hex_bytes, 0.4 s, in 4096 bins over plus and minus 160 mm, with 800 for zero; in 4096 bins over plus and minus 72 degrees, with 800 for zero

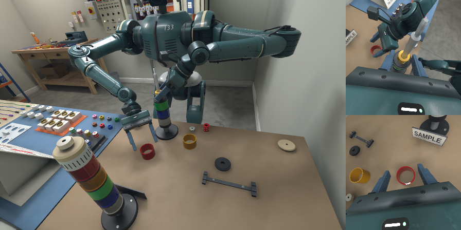R -164 435 415, 30 67 -68, -92 2 -39, 74. L -91 294 540, -74 67 5, 6 0 100, 45. Base. Camera 500, -8 60 80, 99 13 0

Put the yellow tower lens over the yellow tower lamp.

8008008008008008005408007FB793800800800956800800800
